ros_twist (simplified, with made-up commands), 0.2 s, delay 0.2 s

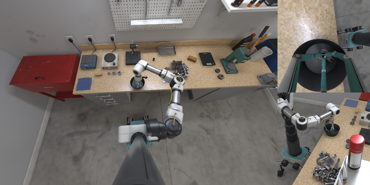R 522 -46 25, -2 -4 -100, -75 66 -1, 13, tips 0 -14 198, 12 6 199, -10 6 198. Camera 42 -10 1017, 36 -2 -93, -7 -100 0

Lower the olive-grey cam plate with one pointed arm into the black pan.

twist: {linear: {x: 0.001, y: 0.000, z: 0.048}, angular: {x: 0.00, y: 0.00, z: 0.00}}
gripper: {position: 0.015}
thumb: {thumb_x: 0.000, thumb_y: -0.013, thumb_z: 0.002}
index: {index_x: 0.020, index_y: 0.008, index_z: 0.005}
middle: {middle_x: -0.023, middle_y: 0.008, middle_z: 0.005}
